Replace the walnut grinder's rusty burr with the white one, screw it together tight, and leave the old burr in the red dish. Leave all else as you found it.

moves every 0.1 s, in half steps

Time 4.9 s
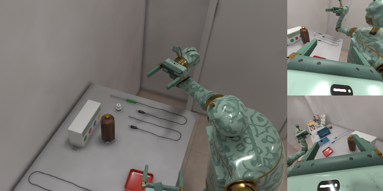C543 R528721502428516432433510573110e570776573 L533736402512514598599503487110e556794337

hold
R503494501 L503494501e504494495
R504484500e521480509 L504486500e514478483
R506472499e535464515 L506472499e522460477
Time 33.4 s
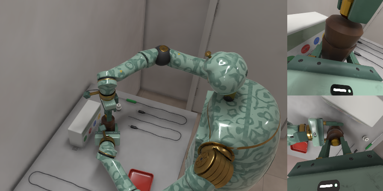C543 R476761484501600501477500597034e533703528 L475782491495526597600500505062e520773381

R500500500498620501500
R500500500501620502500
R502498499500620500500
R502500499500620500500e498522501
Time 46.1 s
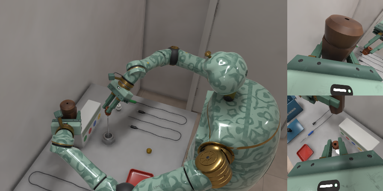C543 R474748482445571457440501580020e551725559 L437741471494526596600500506062e499746380

hold
hold
hold
R507482487502498499500
R513464470502494499500
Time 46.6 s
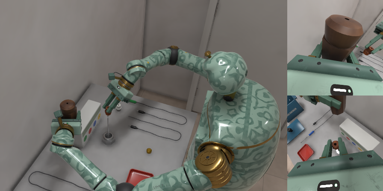C543 R474746481445572457439500579020e550725558 L437741471494526596600500506062e499746380

R523444447506488499500
R534436427510482497500
R546442409511474494500
R556460397512468493500
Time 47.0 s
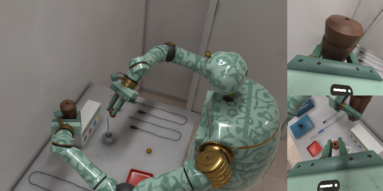C543 R482734465454576454428498569020e543715551 L437741471494526596600501506062e499745380

R564494395511464494500
R566526399506464494500
R563556407502466495500
R561576415498468496500
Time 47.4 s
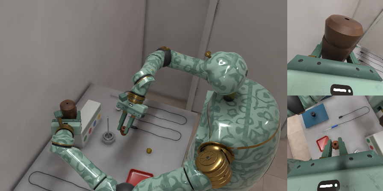C543 R495742444469580448413498549020e536714539 L437741471494526596600500506062e499745380

R557590424493470499500
R553596433491472500500
R547600440489476501500
R544602447489478501500
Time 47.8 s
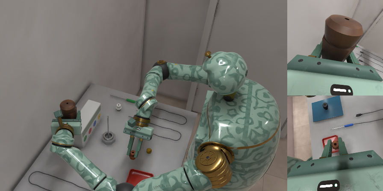C543 R505762430480576438405500531020e535729533 L437741471494526596600500506062e499745380

R540602456489478501500
R533596464489480501500
R523576476492484502500
R514552488494490501500
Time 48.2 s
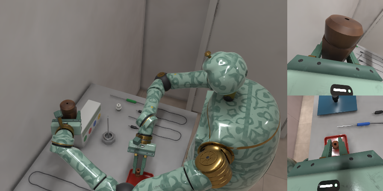C543 R511780423488572431402501518020e539744530 L437741471494526596600500506062e499746380

R505528497
R502510499500498500500
hold
hold
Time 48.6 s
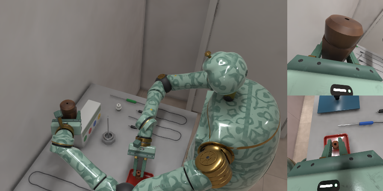C543 R511783423489571431401501516020e540747530 L437741471494526596600501506062e499745380

hold
R504514498
R505530497
R507540496
